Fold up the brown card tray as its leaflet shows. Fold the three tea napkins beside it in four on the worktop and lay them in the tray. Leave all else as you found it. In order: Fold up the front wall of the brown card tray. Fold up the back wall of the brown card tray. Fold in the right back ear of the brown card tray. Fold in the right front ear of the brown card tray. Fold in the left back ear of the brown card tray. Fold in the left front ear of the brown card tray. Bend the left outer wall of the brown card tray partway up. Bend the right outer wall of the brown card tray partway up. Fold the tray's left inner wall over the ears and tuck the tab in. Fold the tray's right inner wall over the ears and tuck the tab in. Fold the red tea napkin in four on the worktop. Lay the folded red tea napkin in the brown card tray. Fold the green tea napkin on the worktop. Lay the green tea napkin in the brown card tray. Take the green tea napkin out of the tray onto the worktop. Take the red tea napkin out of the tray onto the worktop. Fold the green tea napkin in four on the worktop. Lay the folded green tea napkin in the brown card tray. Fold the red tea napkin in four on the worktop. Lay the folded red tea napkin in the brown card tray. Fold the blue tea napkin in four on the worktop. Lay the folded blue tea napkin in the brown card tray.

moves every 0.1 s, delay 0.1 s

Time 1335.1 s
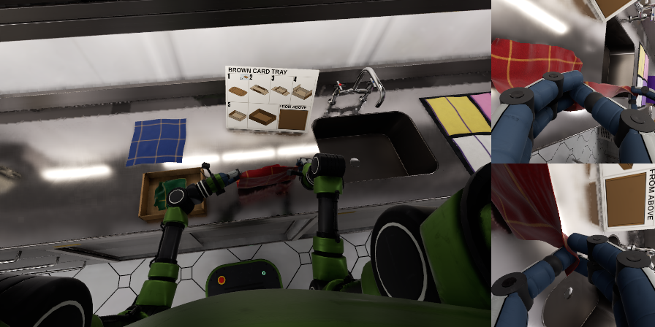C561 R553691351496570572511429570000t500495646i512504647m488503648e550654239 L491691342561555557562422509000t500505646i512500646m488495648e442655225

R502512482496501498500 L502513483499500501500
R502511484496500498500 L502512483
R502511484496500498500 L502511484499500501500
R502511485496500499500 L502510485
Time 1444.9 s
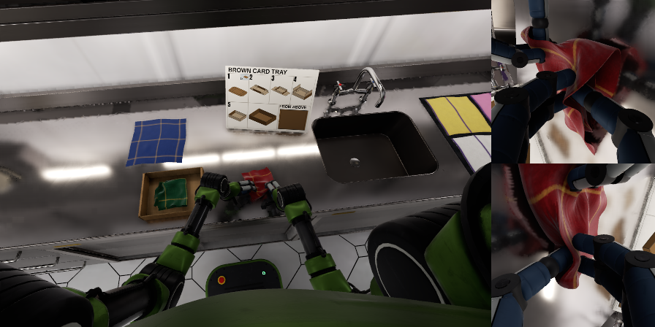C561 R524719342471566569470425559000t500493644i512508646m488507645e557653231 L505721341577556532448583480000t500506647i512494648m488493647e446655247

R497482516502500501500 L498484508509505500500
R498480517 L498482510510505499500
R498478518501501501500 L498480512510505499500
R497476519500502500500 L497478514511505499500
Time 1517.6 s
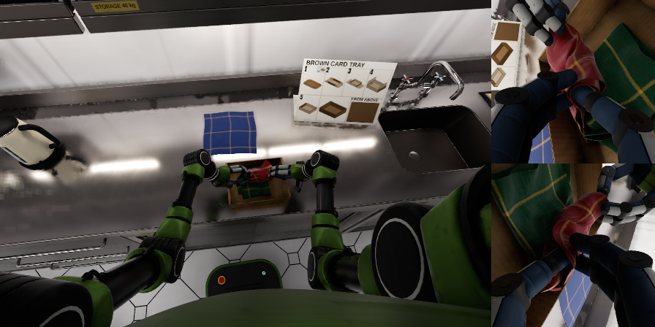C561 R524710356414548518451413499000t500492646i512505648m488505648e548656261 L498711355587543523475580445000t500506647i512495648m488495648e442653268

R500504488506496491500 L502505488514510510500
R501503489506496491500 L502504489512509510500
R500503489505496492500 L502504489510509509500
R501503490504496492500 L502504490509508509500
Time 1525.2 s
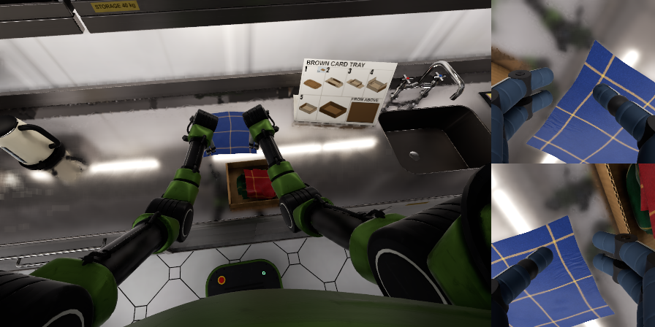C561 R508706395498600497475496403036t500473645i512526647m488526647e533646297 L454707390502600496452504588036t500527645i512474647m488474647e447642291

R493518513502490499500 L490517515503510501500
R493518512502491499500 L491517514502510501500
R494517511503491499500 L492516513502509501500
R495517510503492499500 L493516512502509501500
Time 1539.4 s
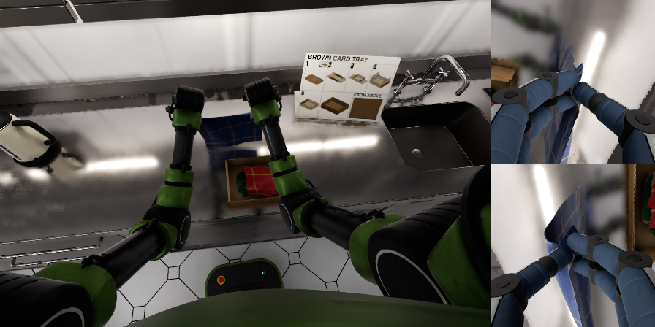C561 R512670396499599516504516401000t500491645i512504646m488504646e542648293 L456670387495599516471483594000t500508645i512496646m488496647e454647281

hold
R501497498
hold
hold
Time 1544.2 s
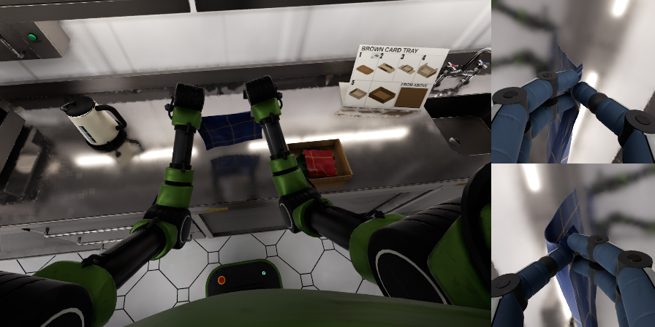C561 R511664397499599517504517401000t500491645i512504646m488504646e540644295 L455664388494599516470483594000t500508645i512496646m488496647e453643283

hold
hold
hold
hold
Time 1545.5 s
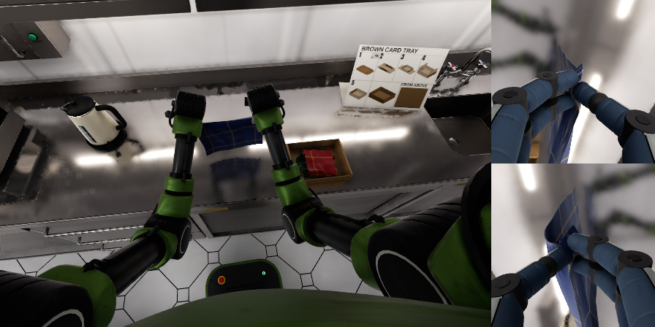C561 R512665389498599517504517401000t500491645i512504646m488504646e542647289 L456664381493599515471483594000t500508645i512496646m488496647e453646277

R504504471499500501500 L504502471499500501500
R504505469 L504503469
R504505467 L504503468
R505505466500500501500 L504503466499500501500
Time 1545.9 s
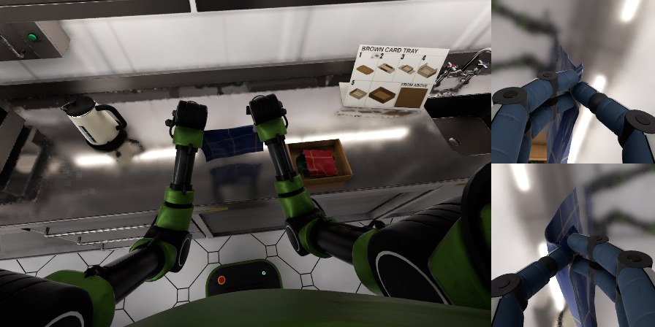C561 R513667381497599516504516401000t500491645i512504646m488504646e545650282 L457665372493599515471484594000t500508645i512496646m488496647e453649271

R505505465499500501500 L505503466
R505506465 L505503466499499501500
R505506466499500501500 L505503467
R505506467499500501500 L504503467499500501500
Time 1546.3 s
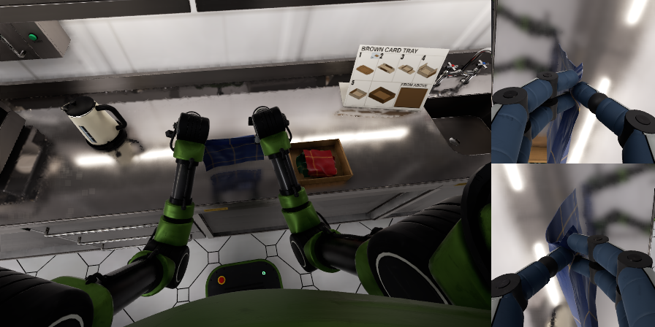C561 R512671369496599515503515401000t500491645i512504646m488504646e545655272 L456669361492599514471484594000t500508645i512496646m488496647e449654261

R504505469 L504503468499500501500
R504504470499500501500 L504502470
R504504472 L504502472
R504504474499500501500 L503502474499500501500
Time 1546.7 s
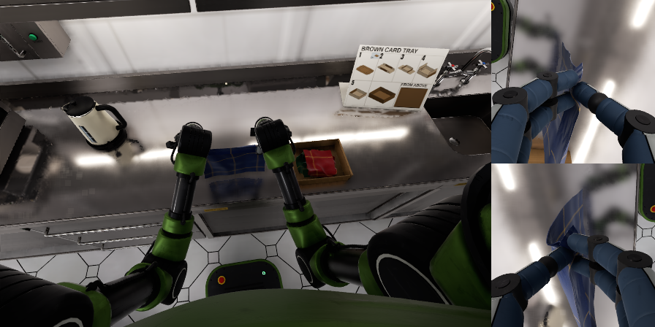C561 R514673359495599514503515401000t500491645i512504646m488504646e548657263 L458670351491599513471485594000t500508645i512496646m488496647e448656253

R503504477 L502502477
R503503479500500501500 L502502479
R503503480 L503502480499500500500
R502502482500499501500 L502502482
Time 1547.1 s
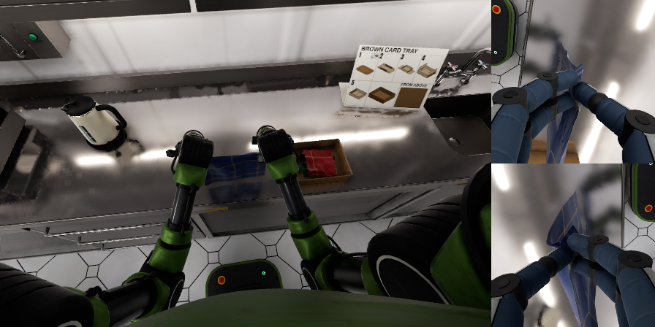C561 R515674352494599514503514401000t500491645i512504646m488504646e551657257 L459671344490599513471485595000t500508645i512496646m488496647e447657247

R502502486 L502501487
hold
hold
hold
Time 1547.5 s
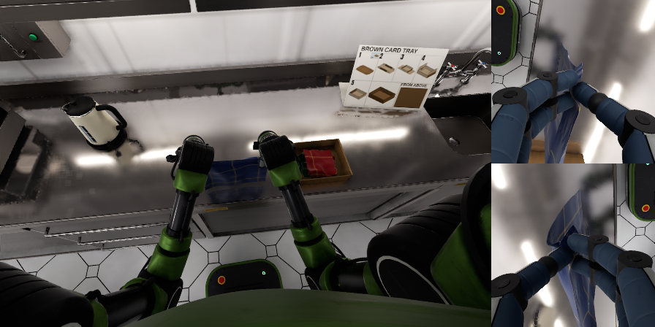C561 R515675349493599514504514401000t500491645i512504646m488504646e553657252 L459671341490599512471486595000t500508645i512496646m488496647e446657244

hold
hold
R500499499
hold
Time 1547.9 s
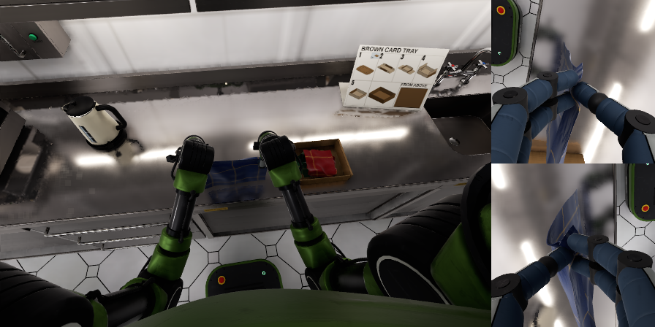C561 R515675348493599514504514401000t500491645i512504646m488504646e553657252 L459671341490599512471486595000t500508645i512496646m488496647e446657244

hold
hold
hold
R500502501 L499502501499500500500
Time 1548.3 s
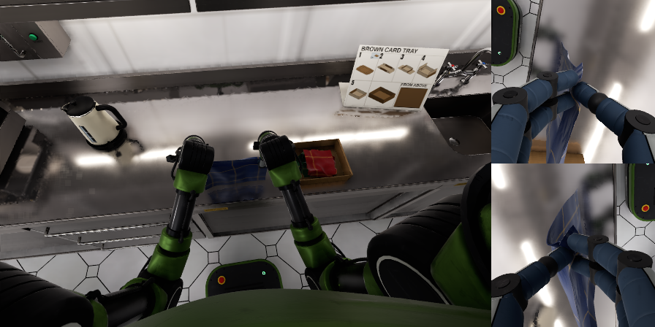C561 R515675349493599514504514401000t500491645i512504646m488504646e553657252 L459671341490599512471486595000t500508645i512496646m488496647e446657244

R499504503499501500500 L499504503
R499506505498501500500 L499506505498500500500
R498507507 L499507506
R499508507498500500500 L498508507498500500500
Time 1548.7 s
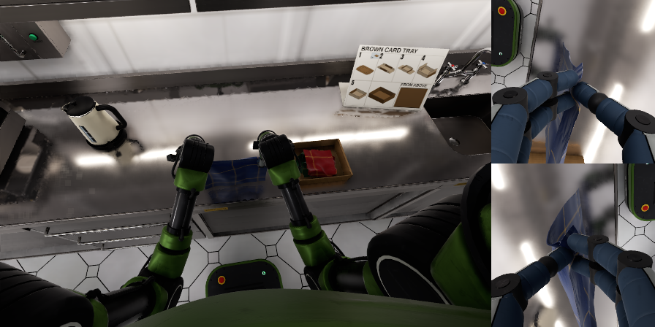C561 R515676350493599513503513401000t500491645i512504646m488504646e553657253 L459672342490599510471487595000t500508645i512496646m488496647e447657245

R498509508498500500500 L498509507498500499500
R498509509498500500500 L498509508498499499500
R498510510498500500500 L498510509498499499500
R498511511498500500500 L498511511498500500500
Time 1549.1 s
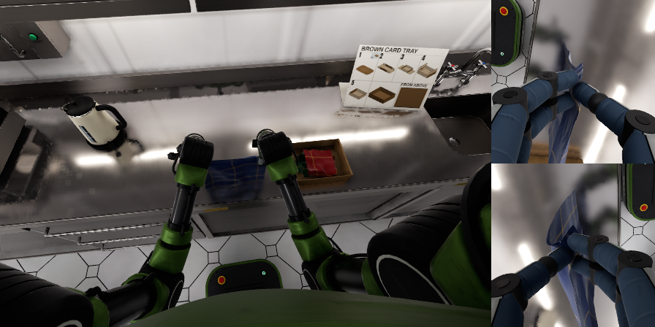C561 R514679353493599510503510401000t500491645i512504646m488504646e552657255 L459675344491599508471490595000t500508645i512496646m488496647e447657247

R498512513498500500500 L498512513498500500500
R498513515498500499500 L498513515498500499500
R498514517498500499500 L498515517498500499500
R498516519497500499500 L497516519498500499500
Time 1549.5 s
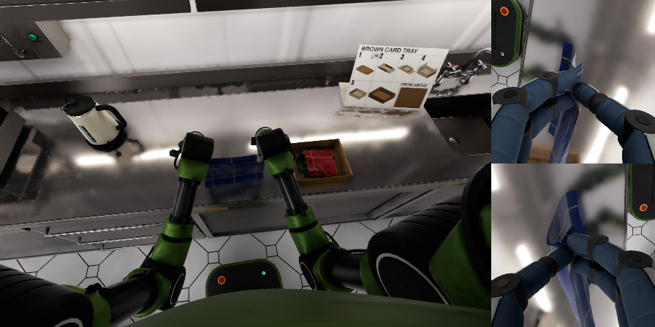C561 R514683357494600508503508400000t500491645i512504646m488504646e550657259 L458679349491599506471492595000t500508645i512496646m488496647e448656250

R497516522 L497517521497500499500
R496517524497499500500 L496518523497499499500
R496518526 L496519525
R496519527497499500500 L496519526498499499500
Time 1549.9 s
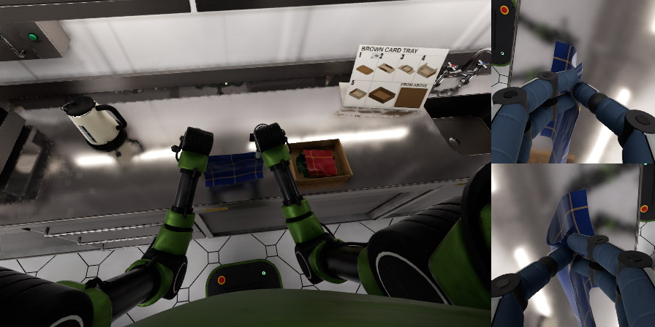C561 R513688364494600504504505400000t500491645i512504646m488504646e548656265 L457685356492600502470496595000t500508645i512496646m488496647e448655256

R497519528497500500500 L496519526498500499500
R496518528497500500500 L496519526498500498500
R496518527498500500500 L496519526498500498500
R497517526498499499500 L497518525498499499500
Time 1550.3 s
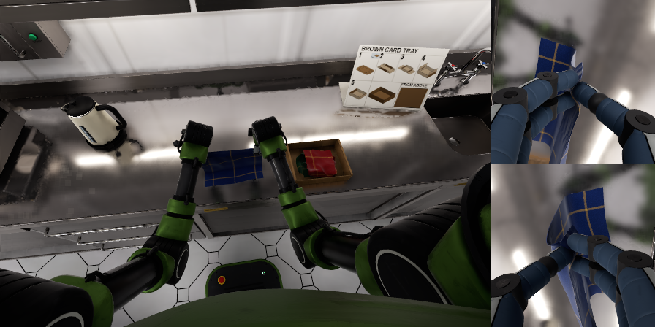C561 R511694373494600501504501400000t500491645i512504646m488504646e545655273 L456691364494600500470499595000t500508645i512496646m488496647e449653263

R497516525 L497517524499499499500
R497514524 L497516522
R497514522 L496515521
R497513521 L497514520
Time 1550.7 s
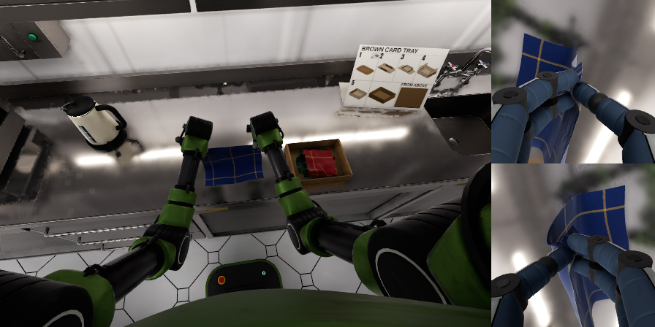C561 R513697382495600499505499400000t500491645i512504646m488504646e546650283 L457695373495600498468501595000t500508645i512496646m488496647e452648271

R497512520501499500500 L497514519501499500500
R497512519 L497513518
R497511518 L497512517
R498510517 L498510516
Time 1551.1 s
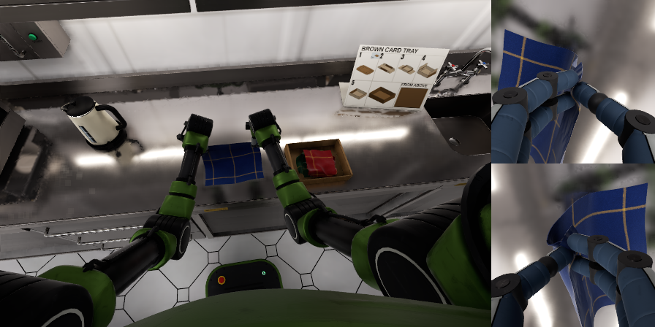C561 R512702389495600499506500400000t500491645i512504646m488504646e544648289 L456699379495600498468500595000t500508645i512496646m488496647e453646277

R498509515501500499500 L498510514500500499500
R498508514 L498509513
R498507513 L498509512
R498507513 L498507512501499499500
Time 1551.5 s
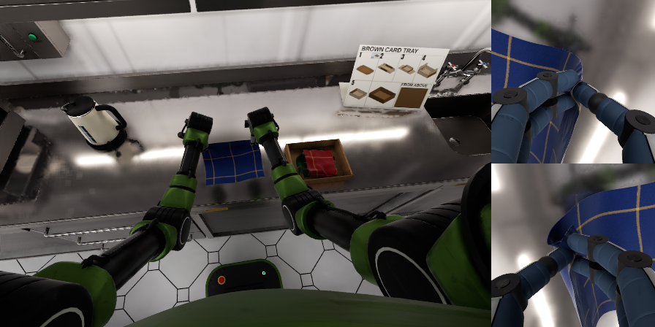C561 R511705394496600500506500400000t500491645i512504646m488504646e542645294 L455703384496600498468501595000t500508645i512496646m488496647e453643282

R498506512500499500500 L498507511
R499506511 L498506510
R499505510 L499506509
R500503507 L499504506
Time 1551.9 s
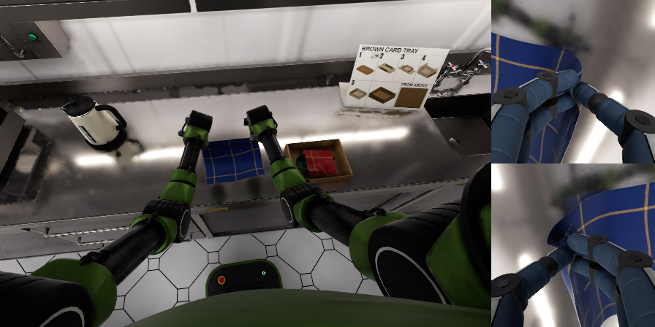C561 R510707398496600500507500400000t500491645i512504646m488504646e541643298 L455705388496600498467500594000t500508645i512496646m488496647e453641286

hold
hold
hold
hold
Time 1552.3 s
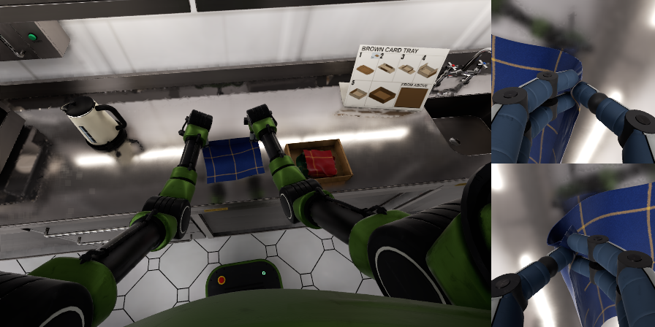C561 R510708400496600500507500400000t500491645i512504646m488504646e541642300 L454706389497600498467500594000t500508645i512496646m488496647e453640287

hold
R501500496502500499500 L501500496501500500500
R502500494503500499500 L503500493503500501500
R503500491504499499500 L504501490504499501500
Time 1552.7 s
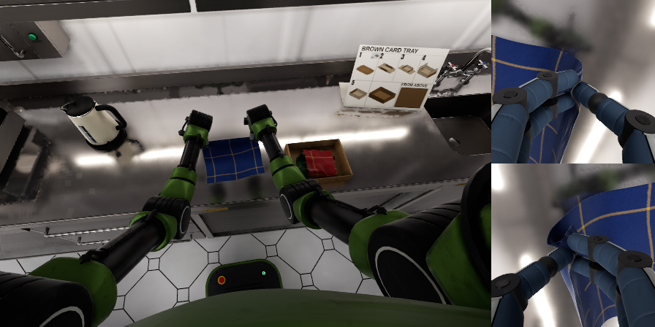C561 R510708399497600500507501400000t500491645i512504646m488504646e541642300 L455706389497600499467500594000t500508645i512496646m488496647e453640288

R503499490505499500500 L504500489505499501500
R503500488506499500500 L504501487506499501500
R504501488506499500500 L504502487506499501500
R504502487507499499500 L505503486507499502500
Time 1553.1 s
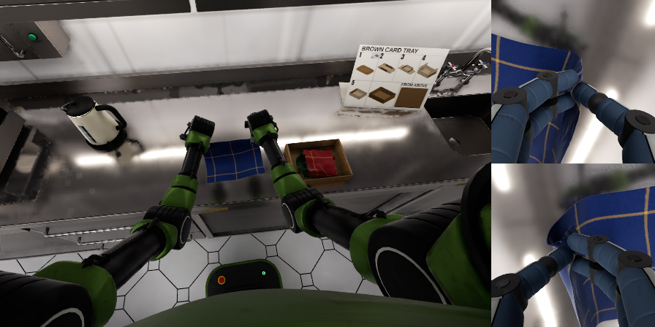C561 R511708397497600506508506401000t500491645i512504646m488504646e542645295 L456707386495600504466494594000t500508645i512496646m488496647e453643282

R504502487507499499500 L505503485507499502500
R504503485508499500500 L505505483508500502500
R505503483508500500500 L505505481508500502500
R505505481509500500500 L506507480509500502500
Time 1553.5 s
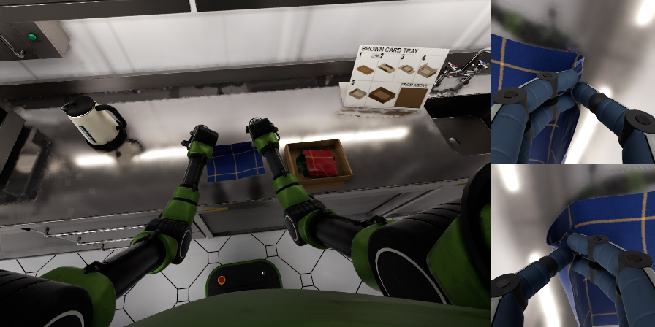C561 R513709393497599513509514401000t500491645i512504646m488504646e544648288 L457708382493599512465487593000t500508645i512496646m488496647e453647275

R505507479509499500500 L506508478509499503500
R505510479510499500500 L506510478509499503500
R505511479510499501500 L505512477509499503500
R505512480509500500500 L505513479508500502500
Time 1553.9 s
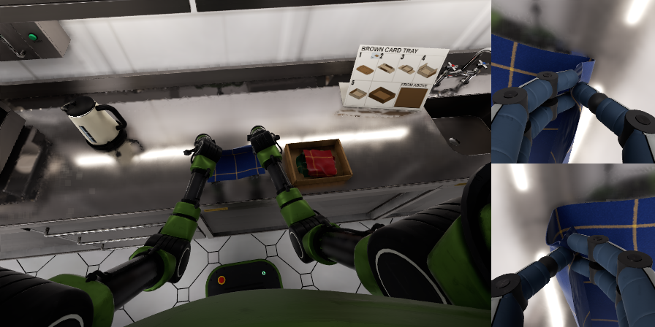C561 R512714386497597523509523403000t500491645i512504646m488504646e544654276 L457713375490597521466477591000t500508645i512496646m488496647e450653264

R505512481507500500500 L505514480507500502500
R504513483 L504513482505500501500
R503513485503499500500 L504513483
R503512487 L503514485
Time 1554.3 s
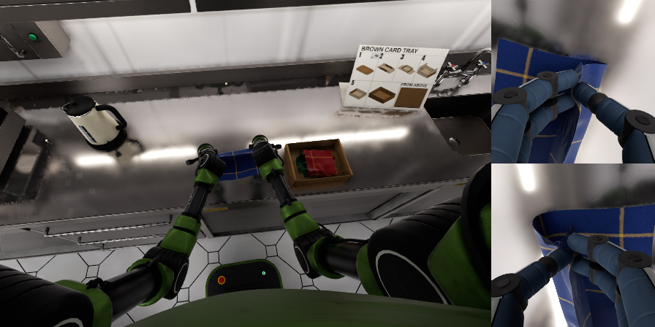C561 R513718381497595530509530405000t500491645i512504646m488504646e547656268 L458717369488595528466470589000t500508645i512496646m488496647e449655256

R503512488 L502513487
R502511490499500499500 L502513489499499499500
R501510491498500499500 L501511491
R501509493497500499500 L501509493497499499500
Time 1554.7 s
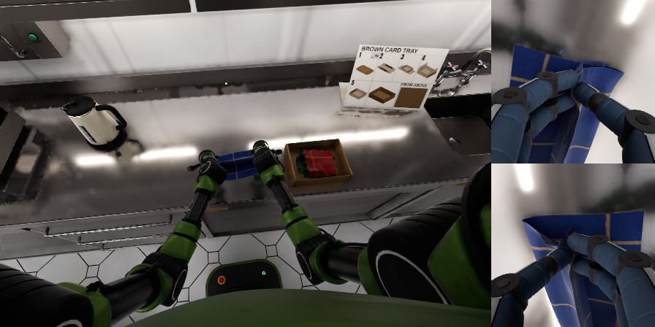C561 R514722377497595531510531405000t500491645i512504646m488504646e548656265 L459722365489595528466470589000t500508645i512496646m488496647e449656253

R501508494495500499500 L500508494496500498500
R501507496495500500500 L500507496495500498500
R500506497494500500500 L500506497495500498500
R500506497494500500500 L500506497495500498500
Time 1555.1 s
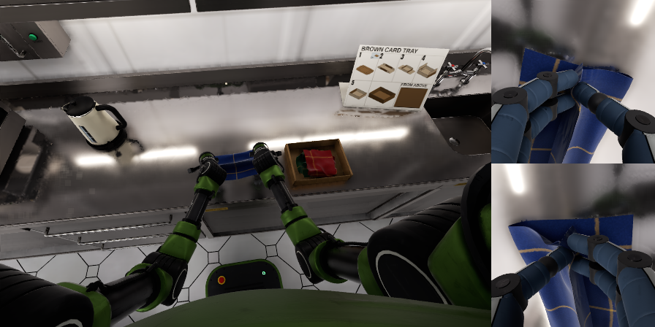C561 R515724376498597526510526404000t500491645i512504646m488504646e548656265 L459724364490597524465474590000t500508645i512496646m488496647e449656253

R500505498495500499500 L500505497495500498500
L500504498
R500502498
hold
